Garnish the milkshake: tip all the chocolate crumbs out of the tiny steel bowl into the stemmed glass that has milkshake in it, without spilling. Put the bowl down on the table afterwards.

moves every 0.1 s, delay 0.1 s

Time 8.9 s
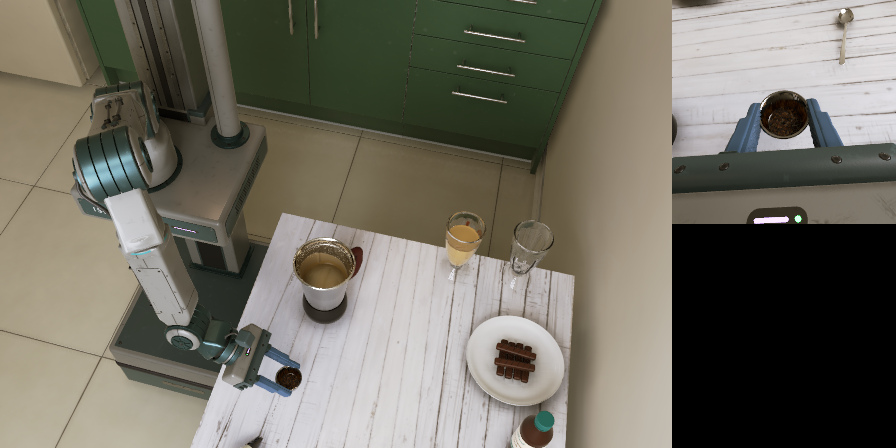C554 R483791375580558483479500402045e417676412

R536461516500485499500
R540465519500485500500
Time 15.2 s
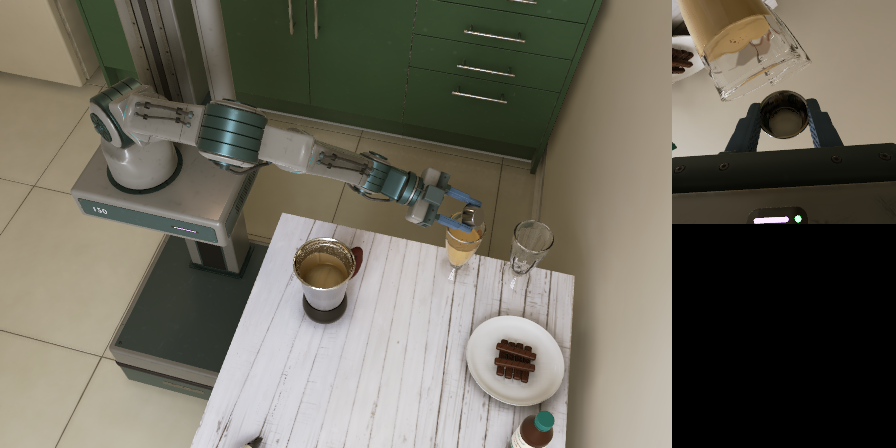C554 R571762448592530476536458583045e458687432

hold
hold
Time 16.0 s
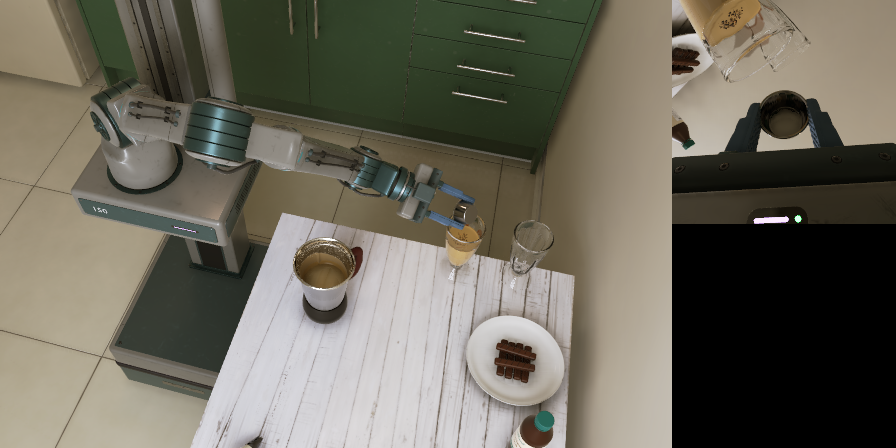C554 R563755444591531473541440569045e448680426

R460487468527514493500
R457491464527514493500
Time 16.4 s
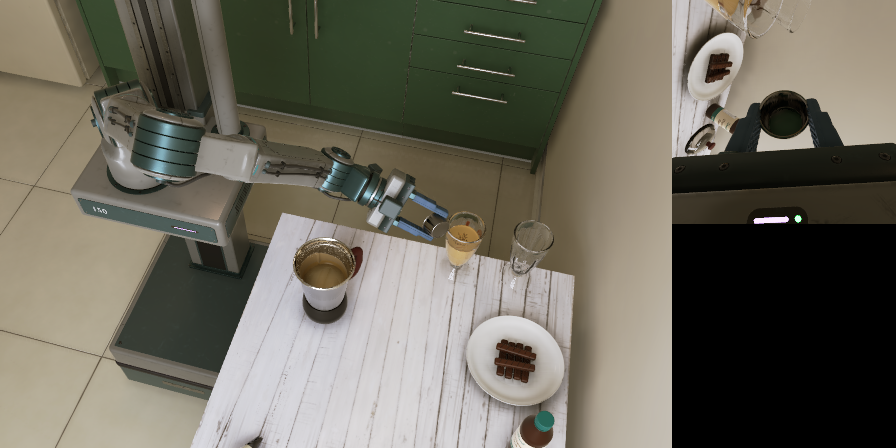C554 R545750430588534467544415530045e427679414

R453501457526513494500e440511472
R453504457526513494500
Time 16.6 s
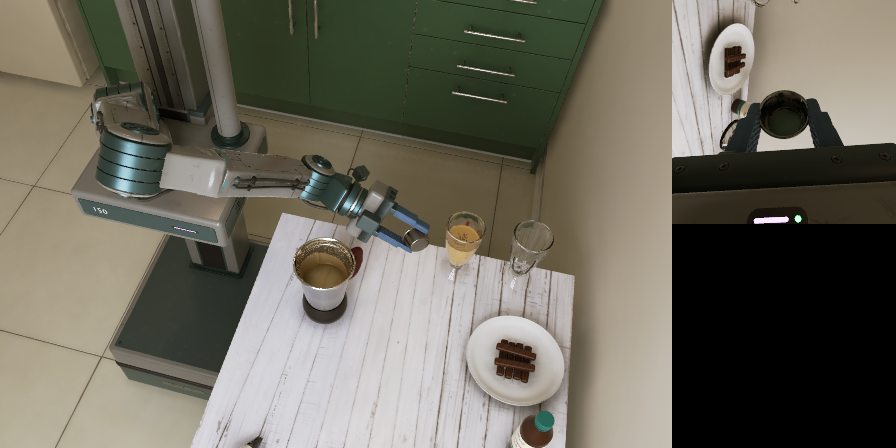C554 R534749421586537465542409508045e414681408

R453508458526513493500
R454511459526513493500
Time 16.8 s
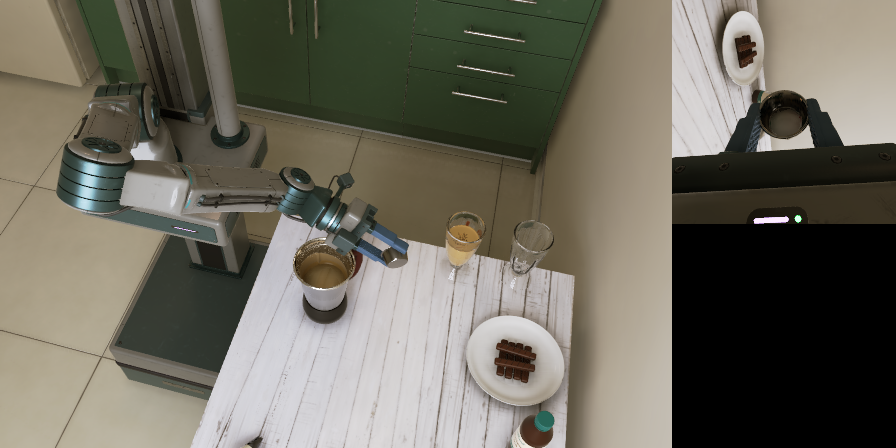C554 R527750414585539464539408491045e407683406

R455513459527514494500
R456516461527514494500
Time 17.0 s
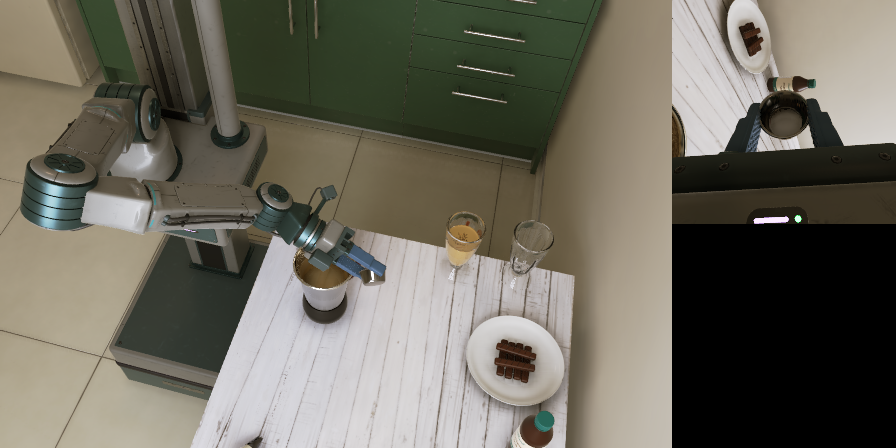C554 R514753403583543464530412464045e386689401

R458520463526514493500
R461523466526514493500e451533498
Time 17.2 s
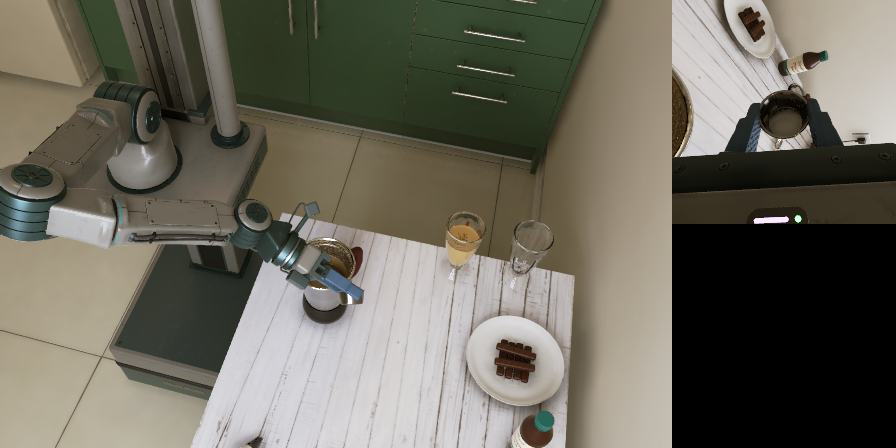C554 R504757394581546464520420443045e375696401

R465526469527514494500e459530501
R467529473527513494500
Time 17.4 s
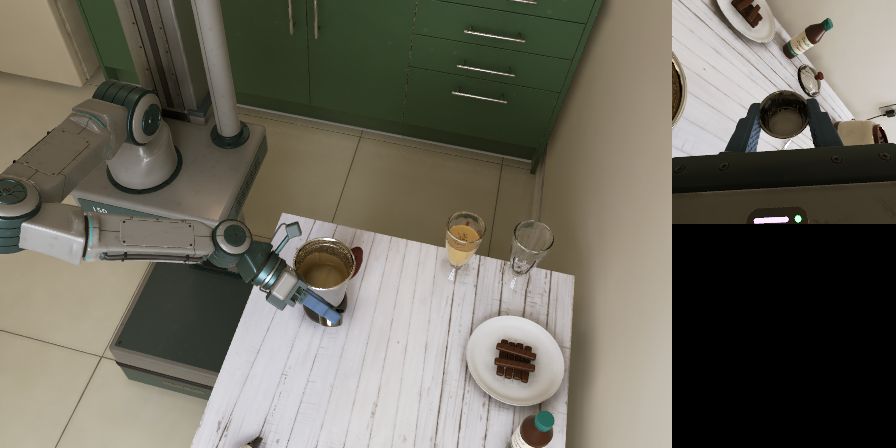C554 R496763387580549465509433427045e365703401

R470532477526513494500
R473534480526514494500
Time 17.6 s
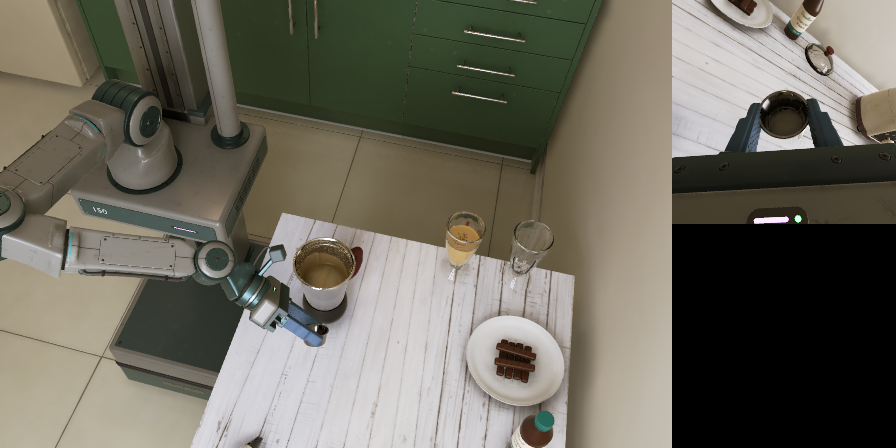C554 R489769381579552468499449414045e358709402

R478537484527514494500
R481540488526513494500
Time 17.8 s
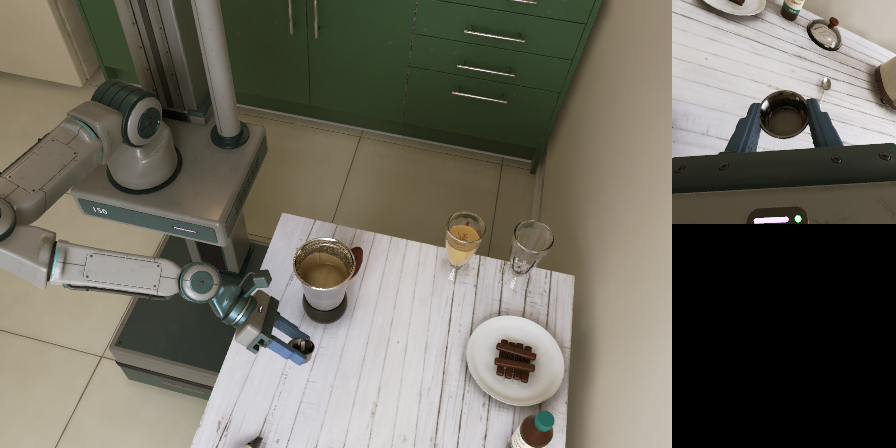C554 R483777377578555470487468406045e354715402

R484543491522511495500
R487543494517509496500
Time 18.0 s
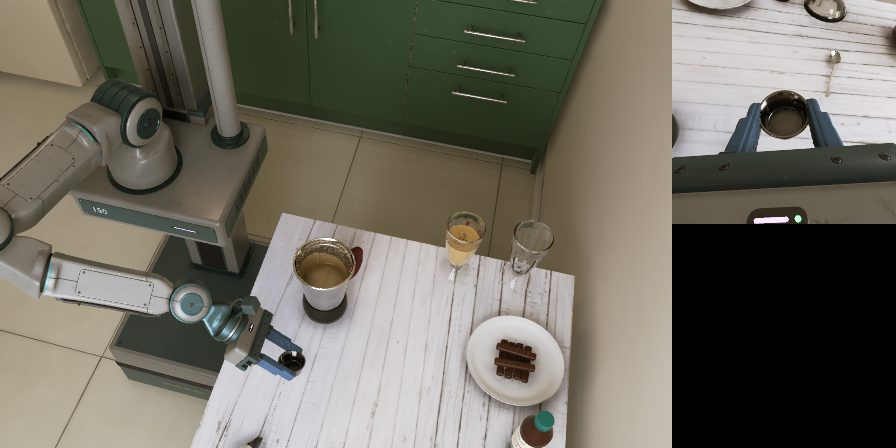C554 R479786375578556473477487404045e352722402

R491538497510505498500
R494532499
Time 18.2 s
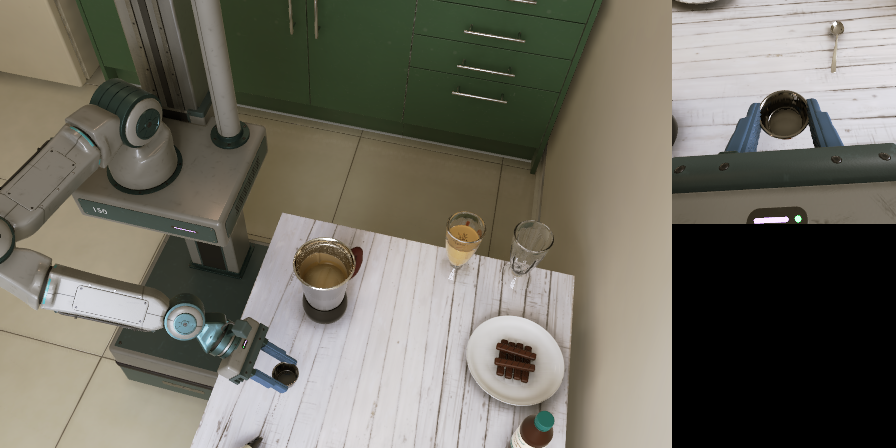C554 R477795373578557475471499404045e351729403

R497525501
R498520501
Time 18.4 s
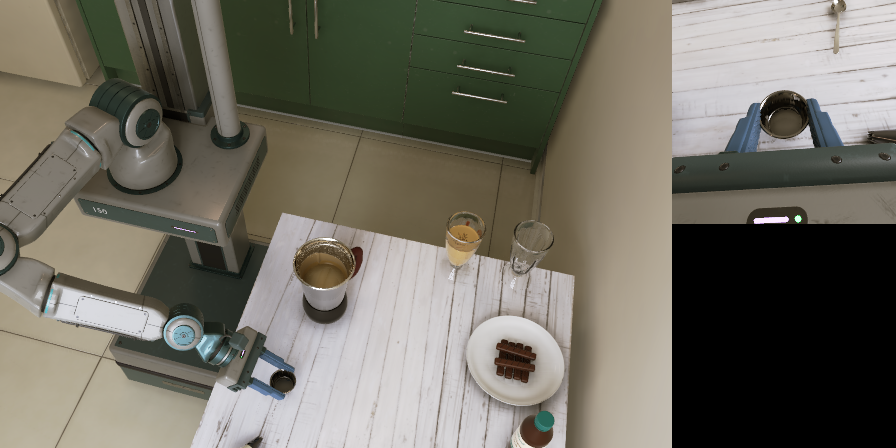C554 R476802373578557476470500405045e350734403

R498515501
R499511500
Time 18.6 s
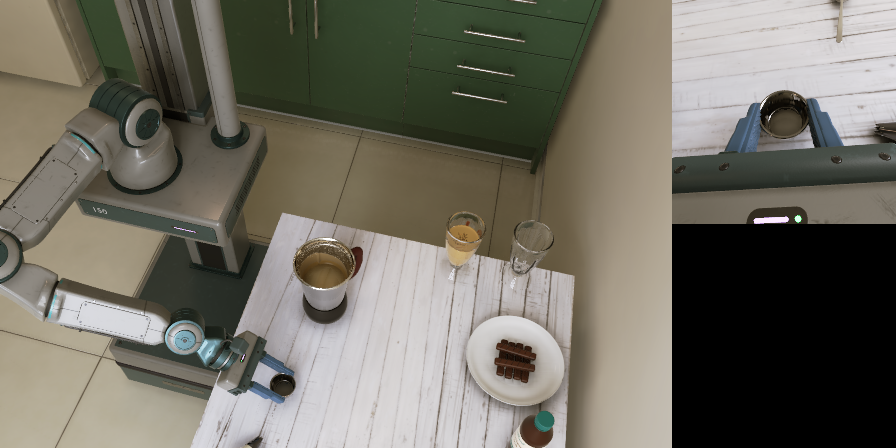C554 R475805373578557476470500404045e350736403

R500507500
R500505501
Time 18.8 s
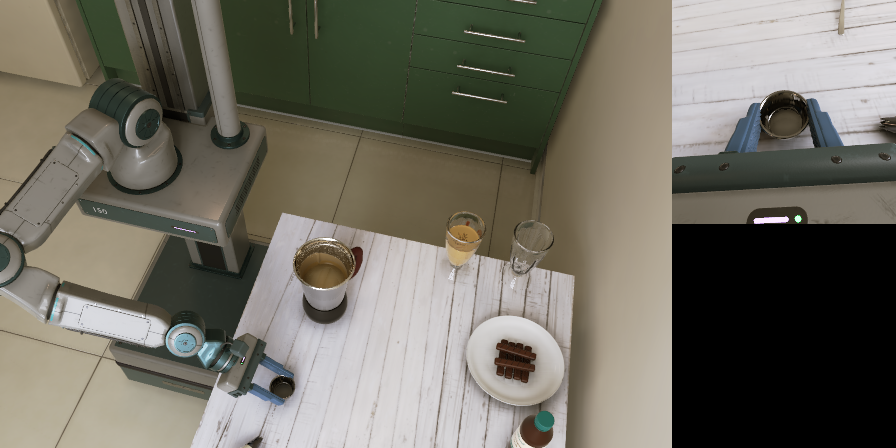C554 R475808373578557475470499405045e350738403

hold
hold
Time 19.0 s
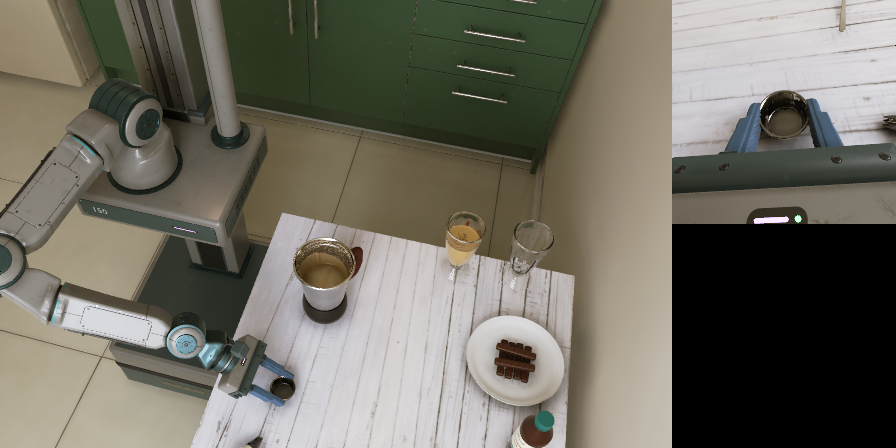C554 R475809373578557475470500404045e350740404

hold
R500501500501500500527
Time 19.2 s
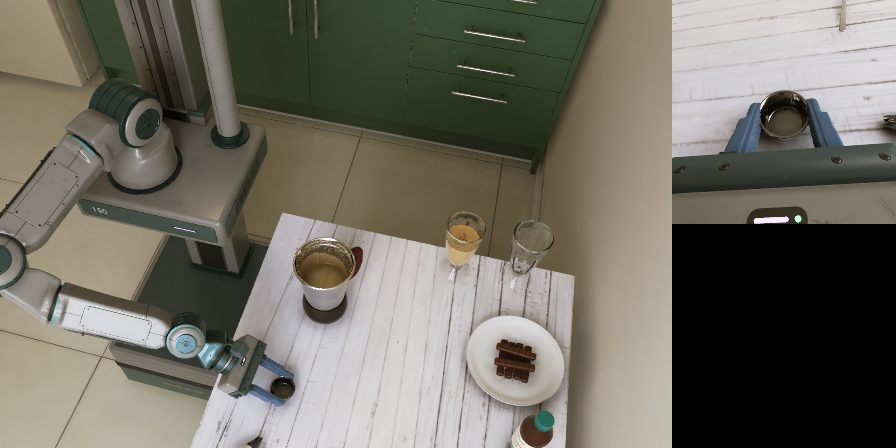C554 R475809374578557475470500405045e350740404

hold
hold
